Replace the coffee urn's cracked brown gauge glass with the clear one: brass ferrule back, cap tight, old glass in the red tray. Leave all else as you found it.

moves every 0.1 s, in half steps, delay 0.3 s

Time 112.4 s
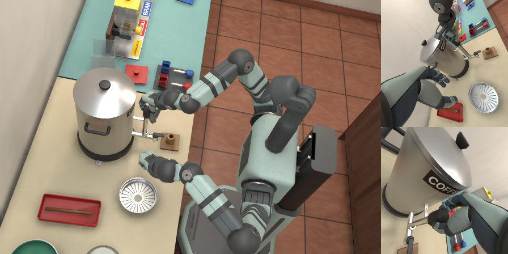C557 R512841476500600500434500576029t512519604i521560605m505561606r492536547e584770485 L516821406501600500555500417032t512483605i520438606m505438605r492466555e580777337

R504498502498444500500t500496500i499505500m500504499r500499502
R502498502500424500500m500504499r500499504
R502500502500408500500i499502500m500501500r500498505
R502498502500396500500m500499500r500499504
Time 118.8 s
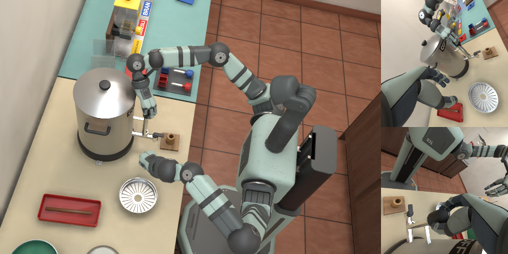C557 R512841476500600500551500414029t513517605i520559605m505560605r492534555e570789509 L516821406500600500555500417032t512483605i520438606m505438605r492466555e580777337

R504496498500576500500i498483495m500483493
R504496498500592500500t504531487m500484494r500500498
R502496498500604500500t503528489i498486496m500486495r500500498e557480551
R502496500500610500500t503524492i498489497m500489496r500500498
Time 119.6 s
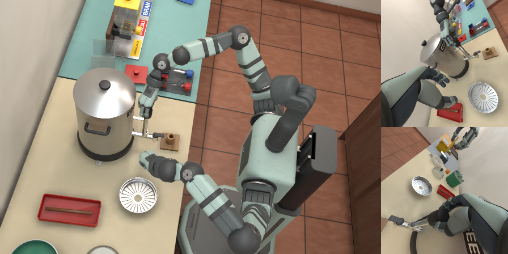C557 R512841476500600500446500416026t512520604i520558605m505559605r492534550e588781524 L516821406500600500555500417032t512483605i520438606m505438605r492466555e580777337

R502498498500610500500t502511498i499494499m500493498r500501499
R502498498500610500500t503517496i498491498m500490497r500501499
R502498498500608500500t503520494i498489497m500489496
R502498498500598500500r500501499e460498392
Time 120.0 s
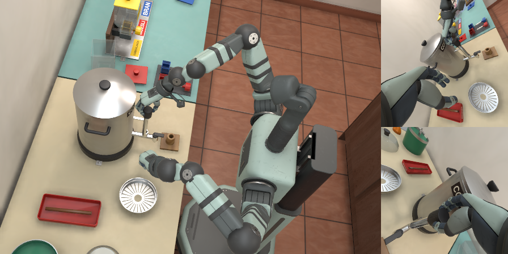C557 R512841476500600500401500484027t512520604i520559605m505560605r492535548e593773519 L516821406500600500555500417032t512483605i520438606m505438605r492466555e580777337

R504498500500586500500t502514496i499492498m500492497
R504498500500566500500t501505499i500497499m500497499
R504498498500546498500t500499500i500501500m500501500r500499501
R504498498500524498500e490508461
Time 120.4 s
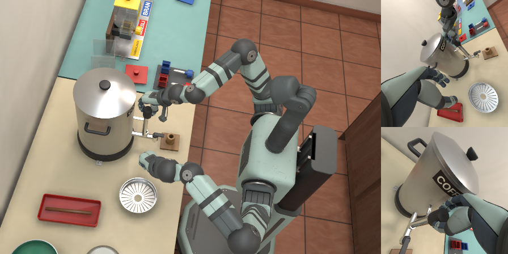C557 R512841476500600500418500557026t513520604i520559605m505560605r492536547e588768497 L516821406500600500555500417032t512483605i520438606m505438605r492466555e580777337

R504500500500504500500t500499500i499501500m500501500
R504500502500486500500t500499500
R504498502500468500500t500497500i500502500m500502500
R502498502500444500500t500496500i500504500m500504500
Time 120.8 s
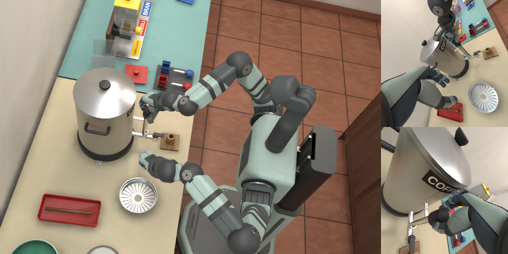C557 R512841476500600500437500578030t512519604i521561605m505562605r492535548e584770484 L516821406501600500555500417032t512483605i520438606m505438605r492466555e580777337

R502498502500424500500i500504500
R504500502498412500500t500497500i500501500m500501500r500500502
R504500502498406502500m500499500r500499504
R502498504500404502500r500499505
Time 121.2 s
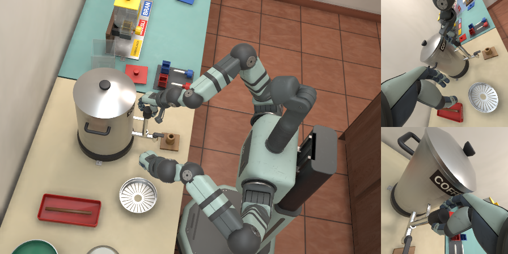C557 R512841475500600500416500554036t512516604i520565605m505565606r492535548e587768491 L516821406500600500555500417032t512483605i520438606m505438605r492466555e580777337

R502498502500402500500r500499505
R502498502500402500500
R502498502500402502500r500500502
R502498500500402502500
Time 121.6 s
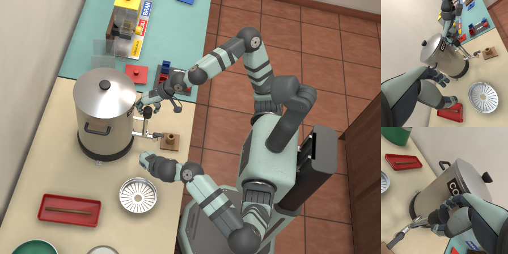C557 R512841476500600500401500486038t512514604i520565605m505565606r492534552e593770512 L516821406500600500555500417032t512483605i520438606m505438605r492466555e580777337

R502500500500402500500
R502500500500402500500
R502500500500404502500
R502500500500408502500
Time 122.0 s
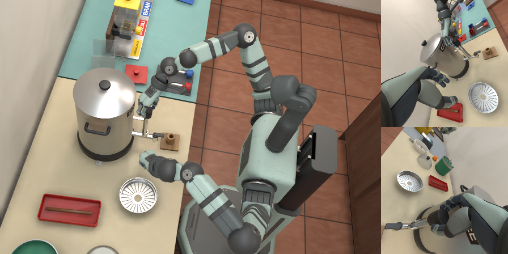C557 R512841476500600500437500422038t512514604i520565605m505565606r492534555e592777523 L516821406500600500555500417032t512483605i520438606m505438605r492466555e580777337

R504500500500416500500t500502500i500498500m500498500
R504500500500436500500t500505500i500495500m500495500
R504500500500456500500i500495500m500495500
R506498500500478500500t500504500i500495500m500494500
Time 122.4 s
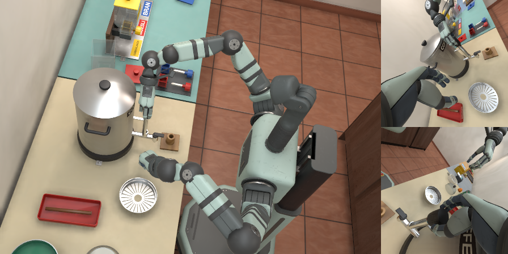C557 R512841476500600500503500400038t512514604i520565605m505565606r492534555e581783519 L516821406500600500555500417032t512483605i520438606m505438605r492466555e580777337

Rt501500500i500499500m500499500
Rt501514497i499494499m500494498r500500499
Rt503527491i498487496m500488495r500500498
R502500500500502500500t504533487i498484495m500484493r500500497
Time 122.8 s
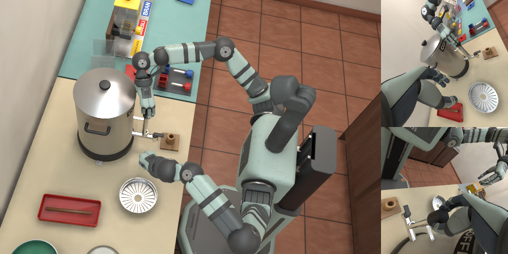C557 R512841476500600500530500405030t512517605i520559605m505560606r492534555e574786513 L516821406500600500555500417032t512483605i520438606m505438605r492466555e580777337

R502498500500514500500t503530489i498486496m500485494
R504498500500532500500t502524492i498488496m500487495r500500498
R504498500500556500500t502519495i499491498m500490497r500500498
R502498500500576500500t502516496i499493498m500492497r500500498
R502498500500588500500t502513497i499494499m500493498r500500498
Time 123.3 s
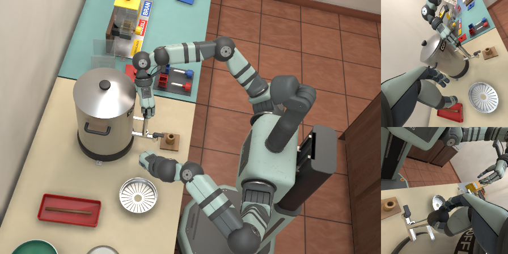C557 R512841476500600500526500403026t512520604i520558605m505559605r492534552e575786514 L516821406500600500555500417032t512483605i520438606m505438605r492466555e580777337

R504498500500594500500t502511497i499495499m500494498r500500498e550478531
R502498500500598500500t502511498r500501498
R502498500500598500500t503514497i499493499m500492498
R502498500500598500500t503519495i498490498m499489497
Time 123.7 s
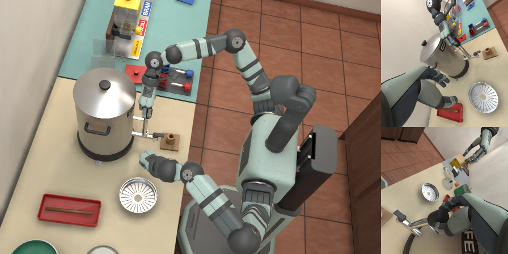C557 R512841476500600500473500404027t512519604i521558605m505559605r492534550e585781521 L516821406500600500555500417032t512483605i520438606m505438605r492466555e580777337

R502498498500598500500t503520494i498490497m499488496r500501499
R502498498500598500500t503518495m500489496
R502498498500598500500t503516496i498491498m500490497e486470423
R504498498500598500500i498492498r500501499
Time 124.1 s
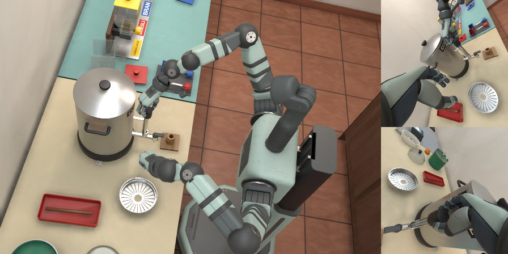C557 R512841476500600500415500447026t512520604i521558606m505560606r492535548e594775522 L516821406500600500555500417032t512483605i520438606m505438605r492466555e580777337

R504500500500598498500t503515496m500491497
R504500500500592498500
R504500498500584500500t503514497
R504500498500564500500
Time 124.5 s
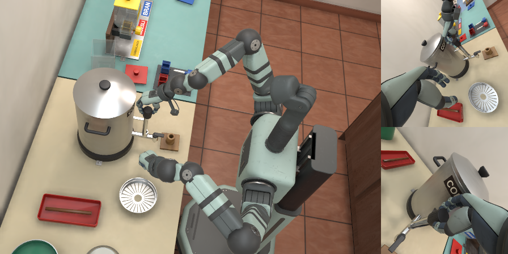C557 R512841476500600500402500518026t512520604i520558605m505560606r492536547e592768506 L516821406500600500555500417032t512483605i520438606m505438605r492466555e580777337

R504500500500544498500
R506500500498524498500t506514497
hold
Rt509513497i498493498
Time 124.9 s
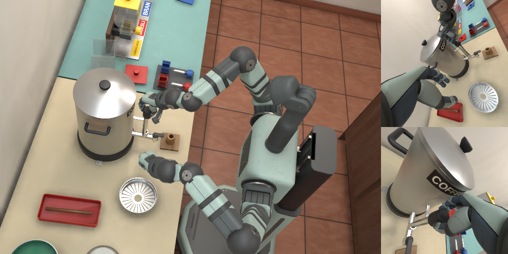C557 R512841476499600500429499570026t510520604i520558605m505560606r492536546e586769486 L516821406501600500555500417032t512483605i520438606m505438605r492466555e580777337

R506500500500502498500
hold
Rt509513497
Rt507510498i499494499m499493498
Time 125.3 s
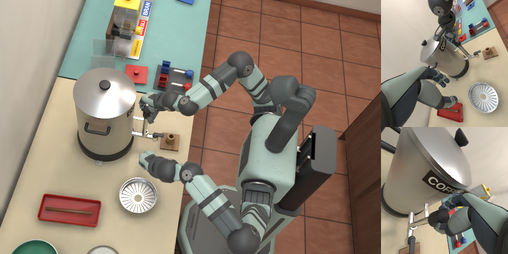C557 R512841476499600500436500577026t509520604i521558605m506560606r492536546e585770483 L516821406501600500555500417032t512483605i520438606m505438605r492466555e580777337

Rt502503500i499498500m500497500
Rt500499500i500501500m500501500
R506500500
Rt500499500i499501500
Rt500499500m500500499
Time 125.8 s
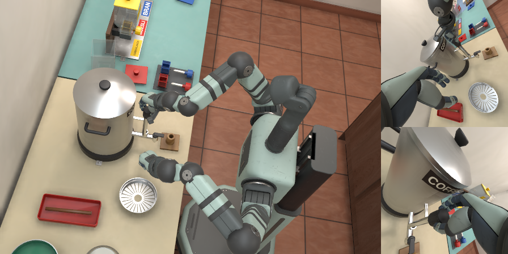C557 R512841476499600501437499577028t509520604i521559606m505561606r492536546e584770483 L516821406500600500555500417032t512483605i520438606m505438605r492466555e580777337

Rt500497500i499502500m500502500
Rt501493500i499506499m500506499r500499502
Rt502494500i499506499m500505500r500498505
Rt503496500m500502500r500498506
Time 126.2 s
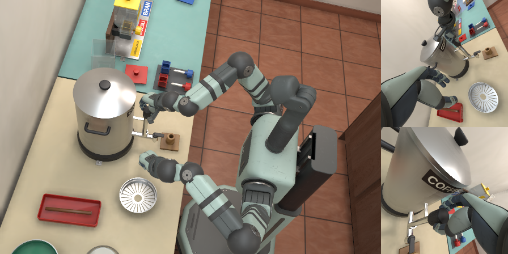C557 R512841476500600500437500578031t509518604i521562606m506563606r492536546e584770483 L516821406500600500555500417032t512483605i520438606m505438605r492466555e580777337

Ri500501500r500499505
Rr500500504
R502496502t501498500i500500501m500501499
R502482502t501496500i500503500m500504499r500500502
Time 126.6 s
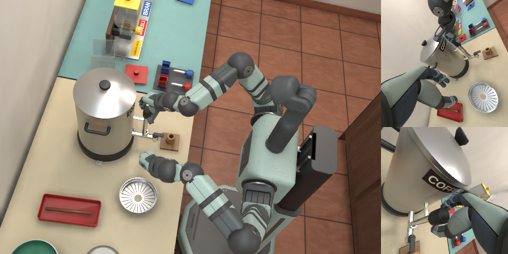C557 R512841475500600500437500578043t511512604i520568605m506567605r492534552e584770483 L516821406500600500555500417032t512483605i520438606m505438605r492466555e580777337

R504464502i500503500m500504500
R506444504
R509430511500498500500
R525430527500492500500t500496500i500504500m500503500
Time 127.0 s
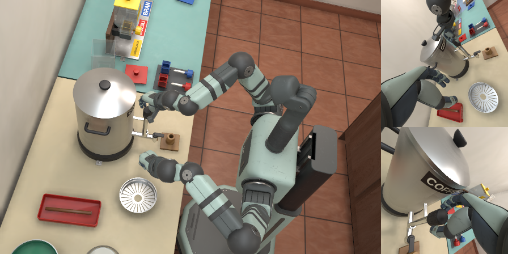C557 R512839476500600500437500578047t513510604i520569605m506569605r492534555e585770482 L516821406501600500555500417032t512483605i520438606m505438605r492466555e580777337

R542436546500486500500t500494500i500505500m500505500
R555444561500480500500
R561452567500478500500i500502500
R559458565500480500500t500499500
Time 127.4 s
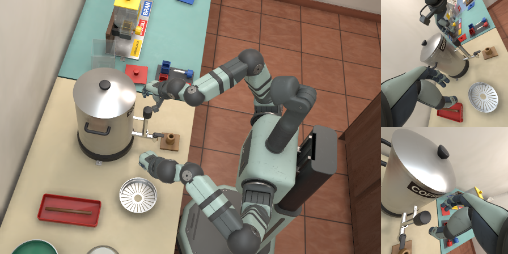C557 R515825479500600500434500575053t513507604i520572605m506572605r492534556e592765483 L516821406501600500555500417032t512483605i520438606m505438605r492466555e580777337

R551462557500482500500e561496567
R538472542500486500500e541502554
R527482527500490500500e524506539
R515490515e509504520
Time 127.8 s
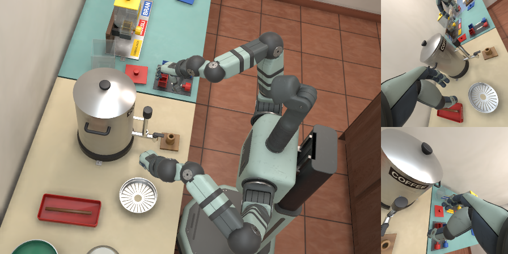C557 R528815493500600500423500564060t513503604i520575605m506576605r492534556e608759498 L516821406500600500555500417032t512483605i520438606m505438605r492466555e580777337

Re500502506
hold
hold
hold
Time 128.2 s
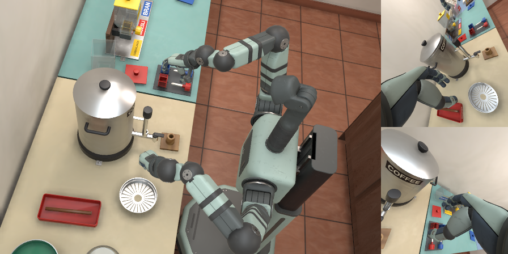C557 R532811498500600500419500559060t513503604i520575605m506576605r492534556e614760508 L516821406500600500555500417032t512483605i520438606m505438605r492466555e580777337

hold
hold
hold
hold
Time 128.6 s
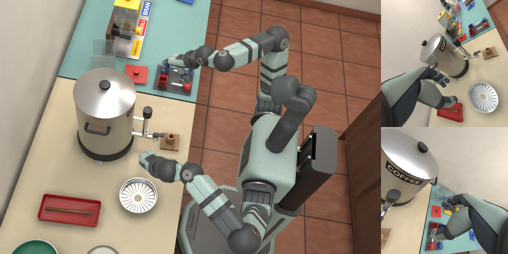C557 R532811498500600500419500559060t513503604i520575605m506576605r492534556e614760508 L516821406500600500555500417032t512483605i520438606m505438605r492466555e580777337

hold
hold
hold
hold
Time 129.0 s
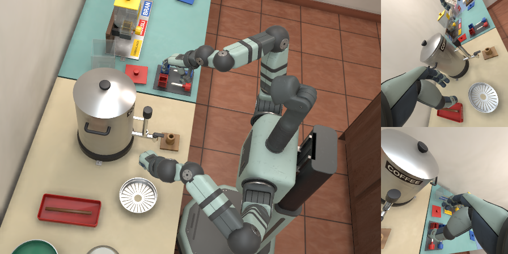C557 R532811498500600500419500559060t513503604i520575605m506576605r492534556e614760508 L516821406500600500555500417032t512483605i520438606m505438605r492466555e580777337

hold
hold
hold
hold
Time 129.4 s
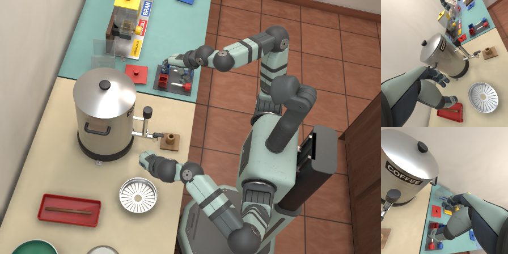C557 R532811498500600500419500559060t513503604i520575605m506576605r492534556e614760508 L516821406500600500555500417032t512483605i520438606m505438605r492466555e580777337

done
